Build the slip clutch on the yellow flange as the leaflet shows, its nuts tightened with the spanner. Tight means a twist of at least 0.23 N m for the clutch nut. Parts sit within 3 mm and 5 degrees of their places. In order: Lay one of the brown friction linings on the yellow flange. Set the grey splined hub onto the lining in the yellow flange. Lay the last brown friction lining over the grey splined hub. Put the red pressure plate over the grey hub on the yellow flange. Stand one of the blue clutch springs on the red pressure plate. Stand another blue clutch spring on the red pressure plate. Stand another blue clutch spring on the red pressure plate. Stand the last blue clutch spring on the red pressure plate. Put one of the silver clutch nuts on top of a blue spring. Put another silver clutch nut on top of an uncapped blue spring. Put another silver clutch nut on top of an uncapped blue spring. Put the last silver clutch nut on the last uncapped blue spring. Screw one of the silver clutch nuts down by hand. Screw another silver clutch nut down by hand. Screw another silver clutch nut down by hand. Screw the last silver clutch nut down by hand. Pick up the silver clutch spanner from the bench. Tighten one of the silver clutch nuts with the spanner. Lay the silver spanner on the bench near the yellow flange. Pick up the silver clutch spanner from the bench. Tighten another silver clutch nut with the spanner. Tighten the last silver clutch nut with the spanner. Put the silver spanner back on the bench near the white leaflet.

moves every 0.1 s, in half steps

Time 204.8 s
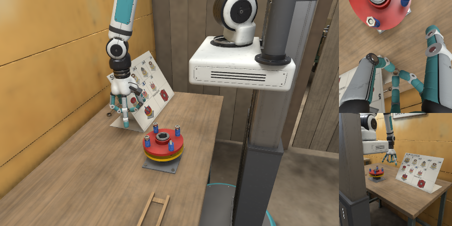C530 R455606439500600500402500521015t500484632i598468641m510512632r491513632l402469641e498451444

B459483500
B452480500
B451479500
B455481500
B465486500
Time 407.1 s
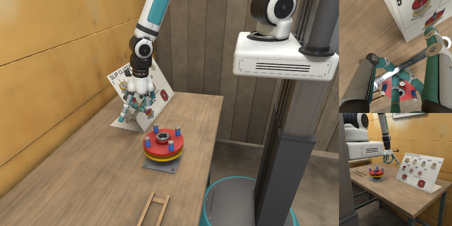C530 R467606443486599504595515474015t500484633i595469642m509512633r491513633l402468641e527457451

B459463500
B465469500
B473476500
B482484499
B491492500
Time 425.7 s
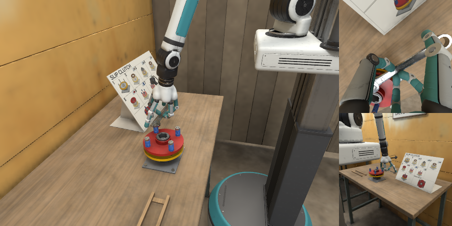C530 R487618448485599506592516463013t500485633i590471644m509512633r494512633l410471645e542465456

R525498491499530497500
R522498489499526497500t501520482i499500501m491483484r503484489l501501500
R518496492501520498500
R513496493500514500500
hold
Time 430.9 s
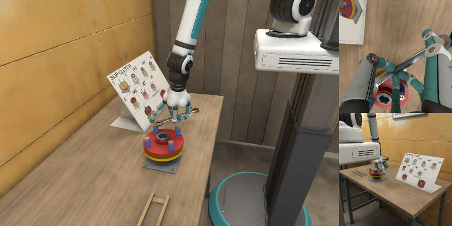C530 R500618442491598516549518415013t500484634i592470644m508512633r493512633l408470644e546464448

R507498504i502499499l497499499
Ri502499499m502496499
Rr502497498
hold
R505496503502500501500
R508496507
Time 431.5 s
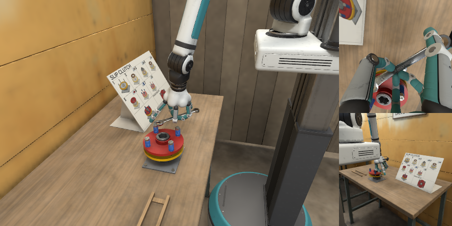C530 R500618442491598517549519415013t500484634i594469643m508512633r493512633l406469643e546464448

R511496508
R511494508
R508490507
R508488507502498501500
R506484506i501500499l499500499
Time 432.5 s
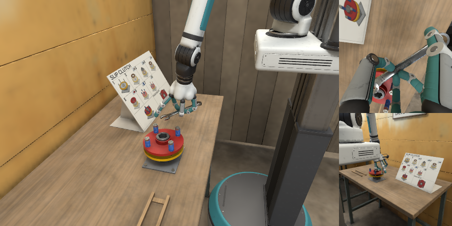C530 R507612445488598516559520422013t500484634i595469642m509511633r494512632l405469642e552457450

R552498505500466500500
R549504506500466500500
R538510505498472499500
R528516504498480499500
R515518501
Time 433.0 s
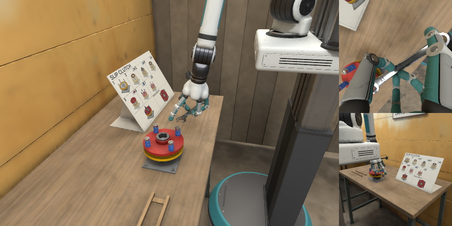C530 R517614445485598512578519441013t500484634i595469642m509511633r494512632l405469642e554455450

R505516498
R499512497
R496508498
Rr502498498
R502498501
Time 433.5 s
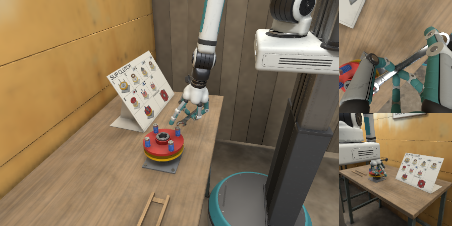C530 R517617445485598512579519441013t500484634i595469642m509511633r494512632l405469642e552458449

hold
hold
hold
R500500500501508503500
R498500499503514504500
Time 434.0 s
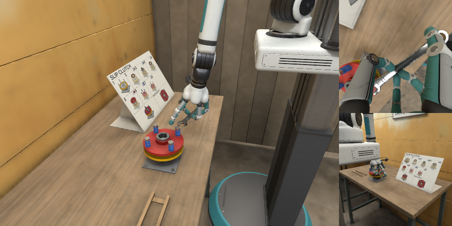C530 R516617445484598512577520439014t500484634i595469642m509511633r494513632l405469642e552458448

R497500496
R497498494502504501500
R499498493502504501500
R507498492500508500500
R510498494499510502500m500498499r500498499
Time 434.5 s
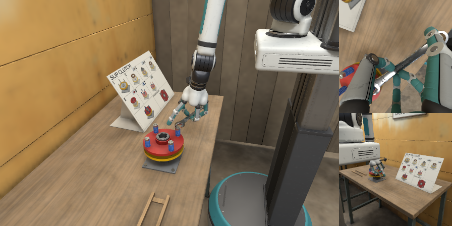C530 R516618443484598515572522434014t500484634i595469642m509511633r495513632l405469642e552459446

R512498495499510502500
R513498493500510500500
R511498492500512500500
R511498492500514500500
R510498494500514500500
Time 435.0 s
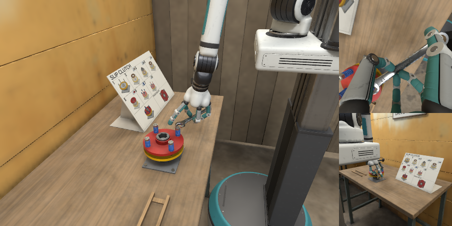C530 R518618441486598517564522427014t500484634i595469642m509512633r494513632l405469642e553459444

R510498494500512500500
R511500492500512500500
R509500491500514500500
R509498491500514500500
R509496491500514500500
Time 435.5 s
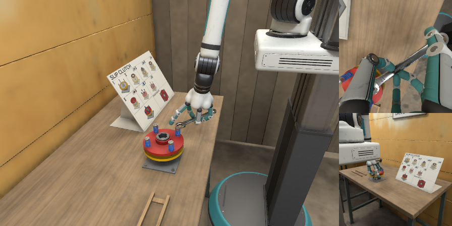C530 R520618438488598518554522419014t500484634i595469642m509512633r494513632l405469642e554459442

R508498493500514500500
R507498492500514500500
R506498489500514500500
R505498491499510502500
R500498496
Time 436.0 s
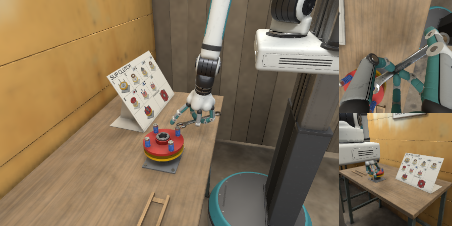C530 R522618436490597520544522413013t500485633i595469642m510512633r495513632l405469642e554460440

R496498498t500504497m496497497r499496498
R496500500t500501500r499497499
R496502498t500498502i518494488m498501500r498500501l483494487
Rt500501503m498498501r501498502
Rt500503502m498498501r502498502l485495489
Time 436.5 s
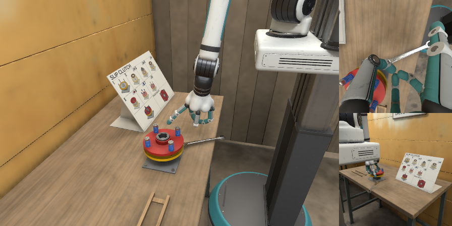C530 R520618435490598520544522413008t500488632i608465634m507510632r493510632l394465634e554460439

Rm497497501r503497501
Rt500503500m498498500r502498500
R504496502496502498500t500494500m502504499r498503499
R507494504490506497500t500490500m504507499r496507499
R509492505488508496500t500487500m506510499r494509499
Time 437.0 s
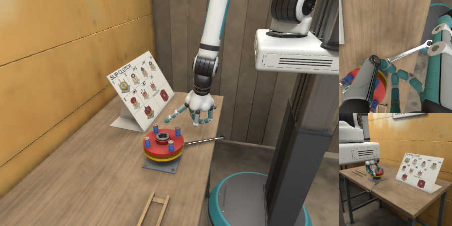C530 R521618435492598517542519411010t500487633i611464631m508510632r492510633l387463629e554460441

R511490506487506495500r495508500
R511490506487506495500
R511490506486508497500
R512488507486508497500
R514488508486508497500
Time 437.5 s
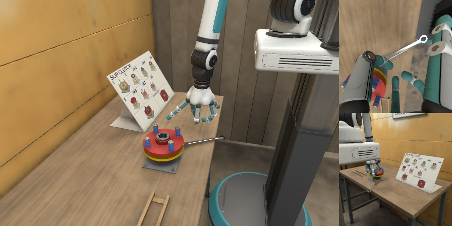C530 R523616436496600505536506407028t500478633i611464631m513517632r487518633l387463629e554456447

R512490507486506497500
R512490504488506498500
R512490504488508496500
R511490506486508497500
R508492507486506497500
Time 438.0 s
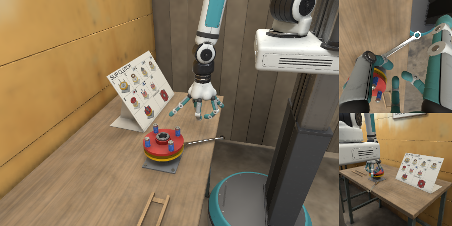C530 R526613437499600493530493405028t500478633i611464631m513518632r487518633l387463629e555453453

R506494506486506497500
R504496502489506499500
hold
hold
hold
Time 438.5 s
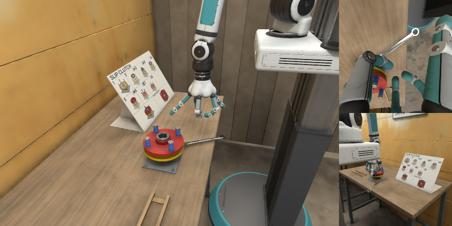C530 R526613437500599486526486404028t500478633i611464631m513518632r487518633l387463629e554453455

R504504502
R504516502e498518499
R502530501e502532501
R503542499e500544500
R504550502e493550496
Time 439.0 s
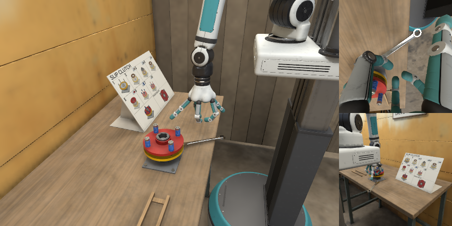C530 R526619437500599486526486404028t500478633i611464631m513518632r487518633l387463629e554459455

R504550502e492548498
R502542501e498544499
R502538501e500542500
R504538502e500542500
R504538502e500540500
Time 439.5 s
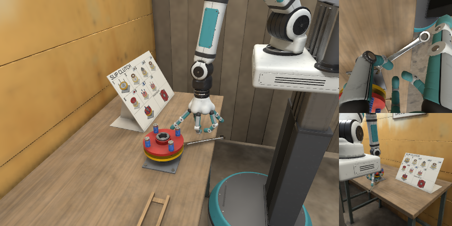C530 R526632437500599486526486404028t500478633i611464631m513518632r487518633l387463629e553472455

R504538502e500542500
R502536501e502538501
R502526501e510532503
R504512502
hold
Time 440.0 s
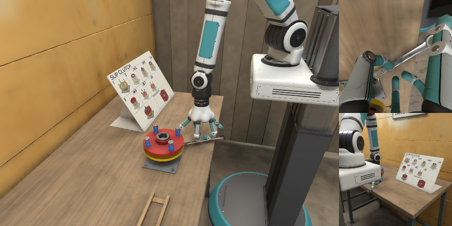C530 R527640437500599486526486404028t500478633i611464631m513518632r487518633l387463629e555480455

R502498501
hold
hold
R502506501
R502514501
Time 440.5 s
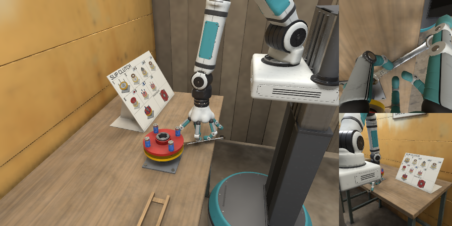C530 R526641437500599486526486404028t500478633i611464631m513518632r487518633l387463629e554480455

R502518501
R502516501
R502514501
R502512501
R502510501
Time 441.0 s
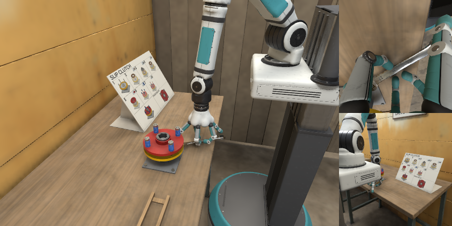C530 R526645437500599486526486404028t500478633i611464631m513518632r487518633l387463629e550484454

R502506501
hold
R504500502
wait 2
Rt500502500m499499500r501498500
Rt500505500m497496500r503496500
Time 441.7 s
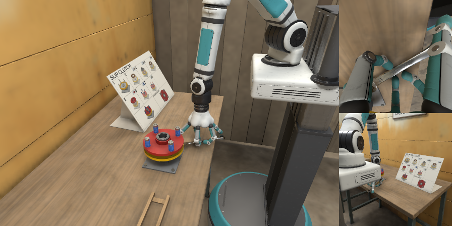C530 R526646437500599486526486404027t500478633i611464631m513518632r487518633l387463629e550485454

Rt500505500
Rt500505500m497496500r503496500
Rt500505500m497496500r503496500
Rt500500499m497496500r503496500
Rt500501499m499499499r501499499
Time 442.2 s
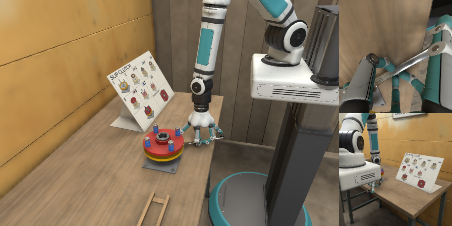C530 R526646437500599486526486404016t500484633i611464631m509513634r491513634l387463629e550485454

Rt500502498i499500501m499499498r501498498l502501502
Ri497501502m500499498r500499498l504501504
Ri497501503l505502504
Ri497501503l504501504
Ri495502504
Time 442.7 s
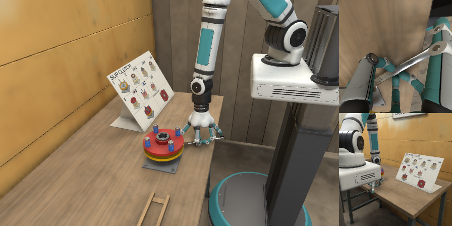C530 R526646437500599486526486404016t500484632i609464633m509513632r491513633l393465635e550485454

Ri498501502
hold
Rm501499499l501500501
R502498501
R502494501502500501500
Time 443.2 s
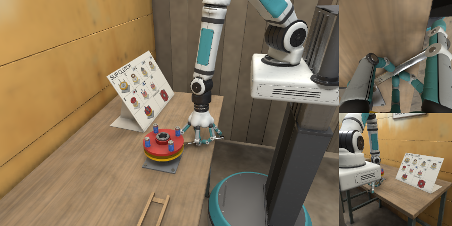C530 R526646437500599486526486404016t500484632i606465635m509513632r491513633l393465635e550485454

R503492499505500498500
R503490499510500499500
R502486501512500499500
R502482501511500501500
R503480499512500499500
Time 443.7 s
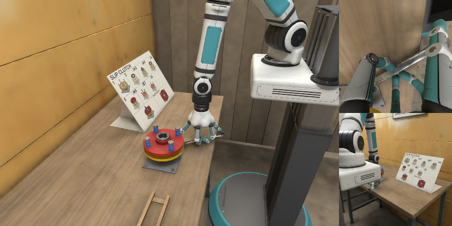C530 R526643437500600494526494404016t500484633i607465635m510513632r491513632l394465635e553483451

R502482501512502499500
R501488503508502502500
hold
hold
hold
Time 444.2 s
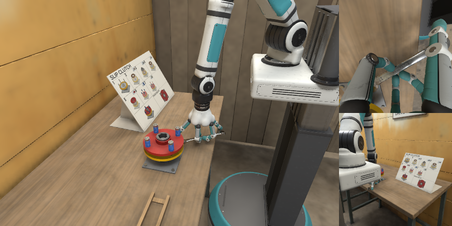C530 R526641437500600500525500403016t500484633i607465635m510513632r491513632l394465635e555481450

R506490510502498501500t500503498i499500501m499498500r500497499
R510480519503496499500i498501501l501501501
R513466527504492500500i498501502m499498499l502501501
R511458531508488502500t500504497i498501501
R505452528507484504500i496501503m499497498l501501501
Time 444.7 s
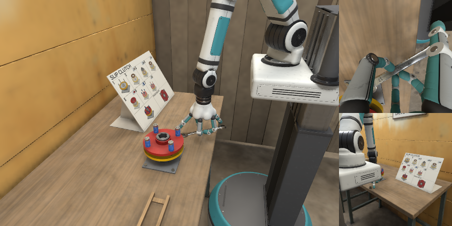C530 R528635442499600503531504405015t500484633i604466637m509513632r491512632l397466637e560476453

R499452522507480504500l504502503
R498454517508478502500i496501503l505502504
R496458512508478502500l502500501
R494462511507478504500i499500500m500498499l501500500
R493466508507478504500
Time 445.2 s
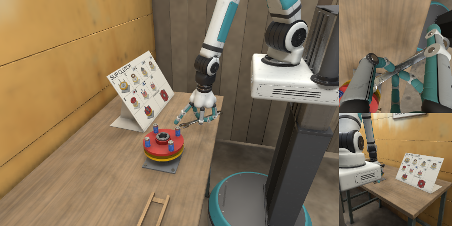C530 R527623447495599509549511414015t500484633i599468640m509512632r491512632l400467639e570469458

R493470508507478504500i499500500l502501501
R493472505507478504500i497501502l504501502
R491474504506478506500
R489476503504478505500
R487478502503478504500
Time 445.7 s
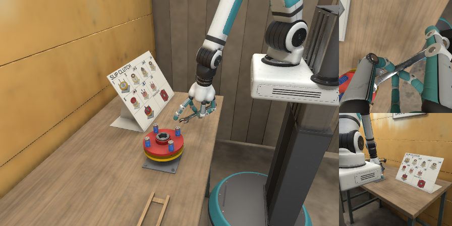C530 R524616448488598513566518427015t500484633i597468642m509512632r491512632l404468641e576465460

R487482502504478502500
R487486500502480501500
R486492497500482500500
R487500495500486500500
R488508496500490500500
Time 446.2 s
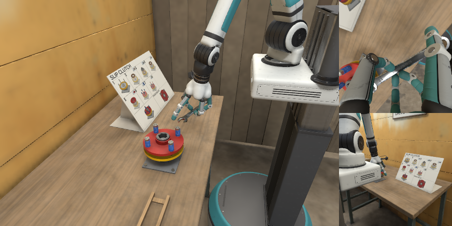C530 R519614447485598512578519440015t500484633i596468642m509512632r491512632l404469641e577465460

R493512496
R497512496
R499510497499500502500
R499508497
hold
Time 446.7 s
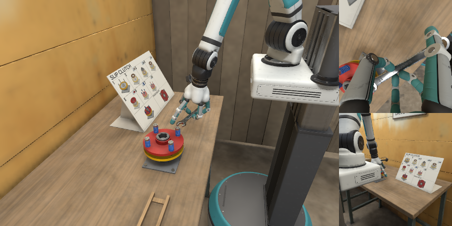C530 R518617446485598512579519441015t500484633i596468642m509512632r491512632l404469641e573467458

hold
R502498501
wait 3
R500496500
R498492499500498500500
R496492498
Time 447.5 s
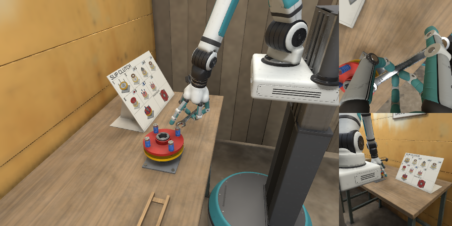C530 R517617445485598511579519442015t500484633i596468642m509512632r491512632l404469641e573467458

R495494497
R498498495500502500500
R506498494500506500500
R510498494500508500500
R510498494500510500500
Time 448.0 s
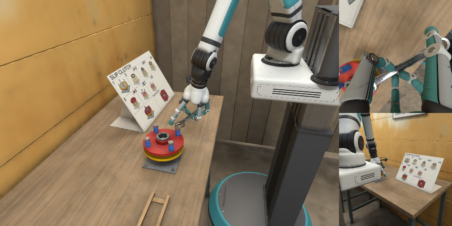C530 R517617443485598512577519439015t500484633i596468642m509512632r491512632l404469641e573467457

R510498494500512500500
R511498492500512500500
R511498492500512500500
R510498494500512500500
R510498494500512500500t500505496r499498499
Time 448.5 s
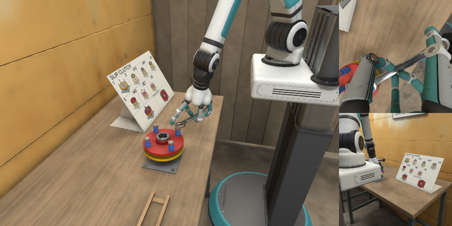C530 R520617441487598514569519430015t500484633i596468642m509512632r491512632l404469641e574467456

R509498491499512502500
R509498491499512502500
R509498491498512499500
R509498491498512499500
R507496492500512500500
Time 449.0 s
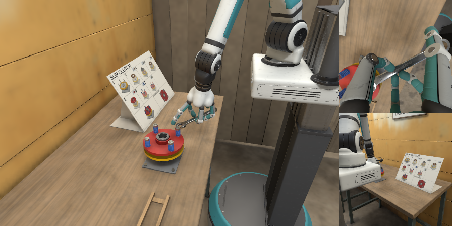C530 R522617439489598515560519422015t500484633i596468642m509513632r490512632l404469641e574468455

R507496492500512500500
R507498490500512500500
R506498489500512500500
R503498490500512500500
hold
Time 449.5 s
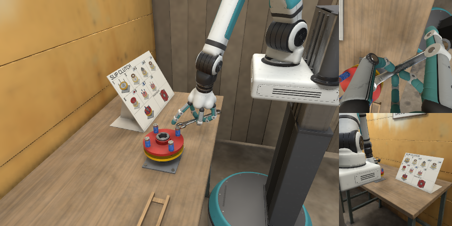C530 R523617436490598517551519416016t500484633i596468642m510513633r490512632l404469641e574468453

R496498498
R494500499
R495500497
R496500495
R495500493
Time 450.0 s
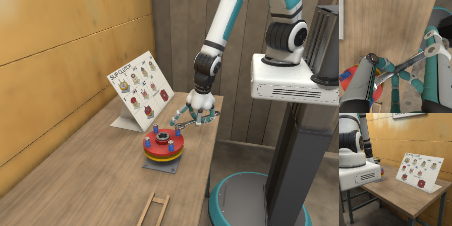C530 R521618435491598517551519416016t500484633i596468642m510513633r490512632l404469641e573469452

R493500492
R492498493r500498500
R497498496
hold
hold
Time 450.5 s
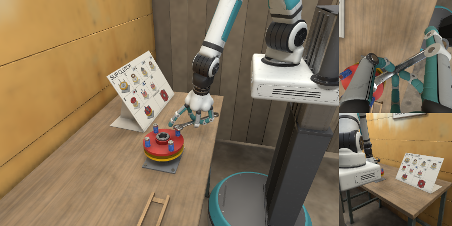C530 R520618434490598516551519416016t500484633i596468642m510513633r491513633l404469641e572470451

hold
R502496501498504499500t500508494i501500499m497494496r502496497l499500500
R501494498496506498500t500512490m494491492r505492494
R501496498495504497500t500515487i499501500m492488490r506489492l502501502
R500496500495502497500i496501502l505502503
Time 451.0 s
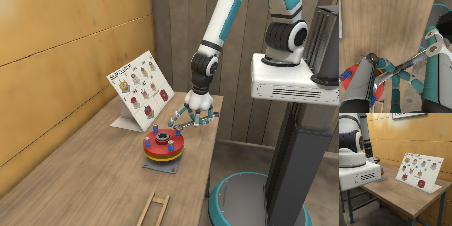C530 R520618433493599514549516414014t500485632i596469642m509513633r492512632l404469642e572469452

Ri494502503l504501502
hold
Ri496501502l503501501
hold
Rl503501501
R505498496500506500500
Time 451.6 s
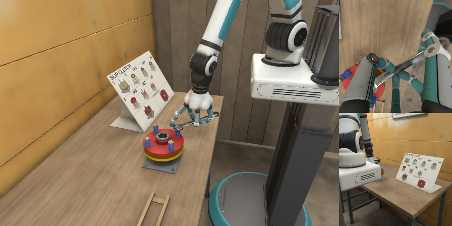C530 R520618433493599514548515413014t500485632i590471645m509512633r492512633l410471644e572469452

R506498489500514500500
R508498486500522500500
R508498481497528501500
R508498477497532501500
R507498474500536500500m494488490r504488492
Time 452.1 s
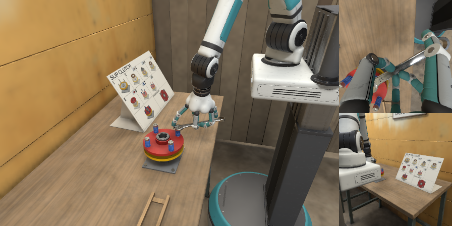C530 R522618429496599515525515404014t500485632i590471645m509512633r492512633l411471645e572470450

R506498472500538500500
R505496471500538500500
R501496473498536499500
R501498473498536499500
R499498472499538502500
